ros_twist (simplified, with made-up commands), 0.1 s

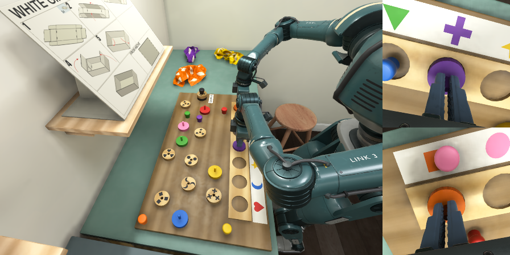R 398 -239 50, 2 1 -100, 0 100 1, 6. L 402 -1 50, 1 -1 -100, -1 100 -1, 6. Base. Camera 482 496 658, 15 -67 -73, -99 -16 -6

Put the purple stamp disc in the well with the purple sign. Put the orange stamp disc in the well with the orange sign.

right_twist: {linear: {x: 0.000, y: 0.000, z: 0.004}, angular: {x: 0.00, y: 0.00, z: 0.00}}
right_gripper: {position: 0.020}
left_twist: {linear: {x: 0.000, y: 0.000, z: 0.005}, angular: {x: 0.00, y: 0.00, z: 0.00}}
left_gripper: {position: 0.020}
cmd_vel: {linear: {x: 0.000, y: 0.000}, angular: {z: 0.00}}
